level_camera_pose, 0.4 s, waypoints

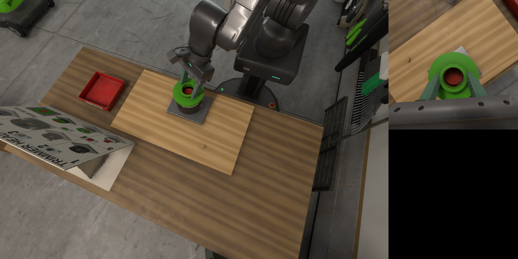R -37 535 345, -27 94 -20, -59 0 81, 54. Camera 676, -3 94 35, 100 3 0
R491634336473594480441500581054

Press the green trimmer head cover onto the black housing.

R491635337472594480441500581046
